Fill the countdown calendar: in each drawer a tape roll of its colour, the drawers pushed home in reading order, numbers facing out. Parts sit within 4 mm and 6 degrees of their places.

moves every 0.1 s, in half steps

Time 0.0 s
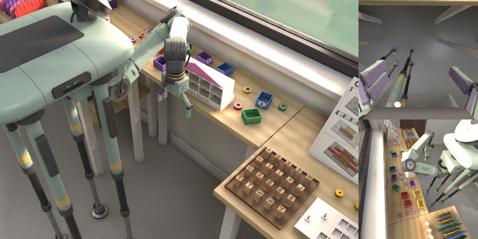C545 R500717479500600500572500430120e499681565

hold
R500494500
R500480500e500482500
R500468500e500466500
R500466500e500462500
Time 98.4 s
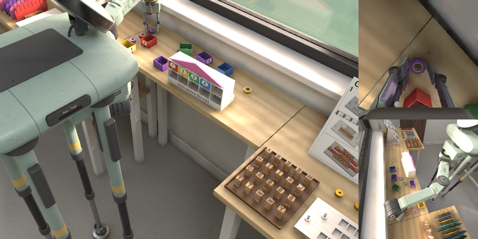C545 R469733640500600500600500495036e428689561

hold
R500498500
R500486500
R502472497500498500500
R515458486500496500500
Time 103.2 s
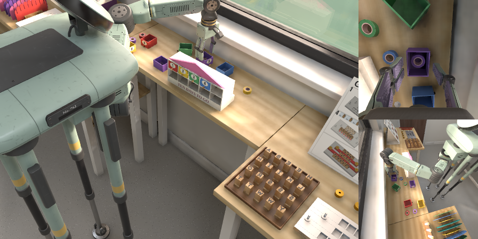C545 R534726578499600502577500563062e447677560

R512508484513500510500
R512518484511500508500
R508522489507500508500
R506518495505500504500
R504514495503500502484
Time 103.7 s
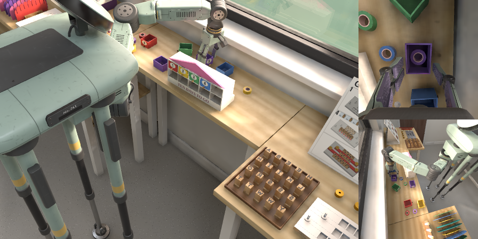C545 R536730575492599510577500563062e452675559

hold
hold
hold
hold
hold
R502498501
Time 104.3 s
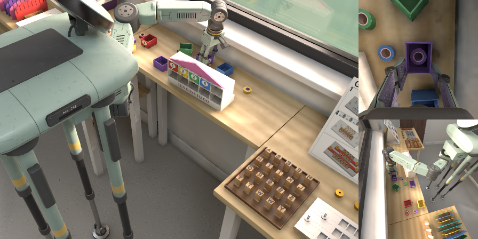C545 R536731574491599511577500563049e452675559

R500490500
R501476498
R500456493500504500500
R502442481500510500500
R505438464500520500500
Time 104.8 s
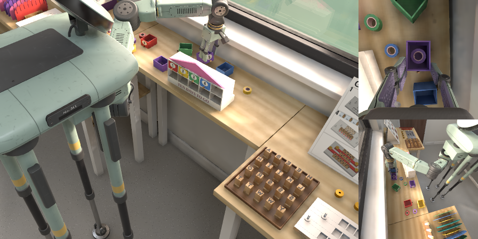C545 R537722573492599511580500560050e452671557

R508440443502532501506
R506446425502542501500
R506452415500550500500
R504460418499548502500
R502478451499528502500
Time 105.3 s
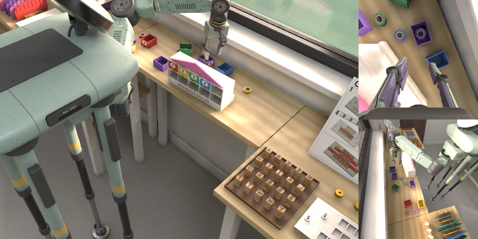C545 R538709555496599515596499529046e452665554

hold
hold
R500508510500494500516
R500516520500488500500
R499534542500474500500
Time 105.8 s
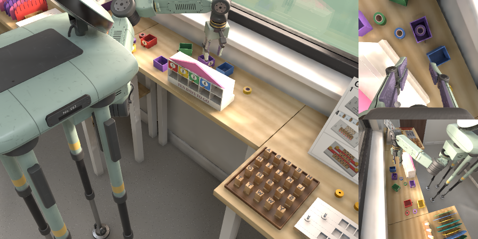C545 R538708552497599515597500525047e452665554

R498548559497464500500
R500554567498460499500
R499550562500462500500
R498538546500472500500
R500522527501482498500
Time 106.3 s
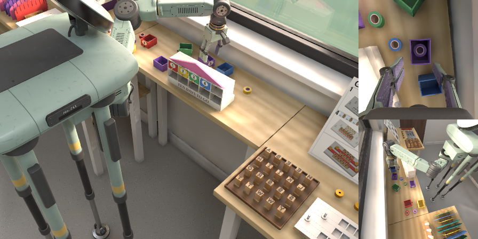C545 R538722569492599511583501556062e453671557

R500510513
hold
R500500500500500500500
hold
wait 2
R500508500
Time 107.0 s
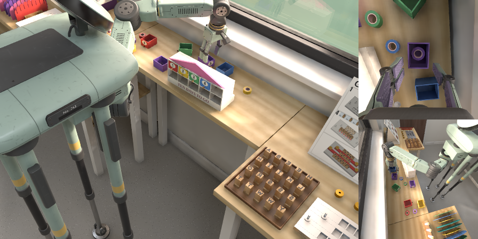C545 R538723570492599511581500559062e453672557

R500516500
R500528500
R500534500
R500530500
R500520500500500500484
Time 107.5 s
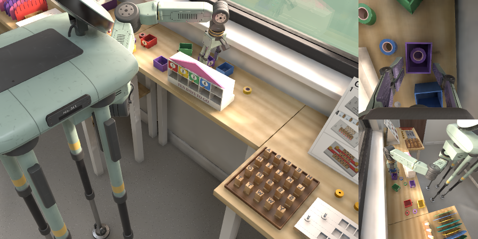C545 R538730570492599511581500559062e453675559

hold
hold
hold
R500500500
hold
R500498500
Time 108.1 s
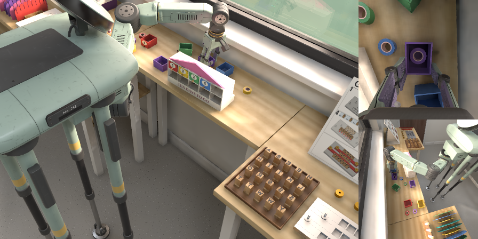C545 R538731570492599511581500559049e453675559

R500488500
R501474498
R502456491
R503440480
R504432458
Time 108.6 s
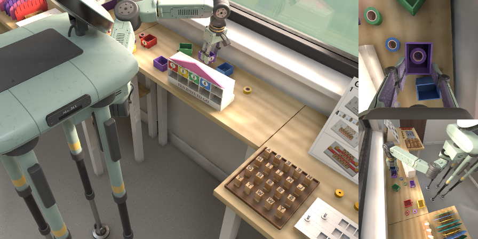C545 R538724569492599511581500559049e453671557

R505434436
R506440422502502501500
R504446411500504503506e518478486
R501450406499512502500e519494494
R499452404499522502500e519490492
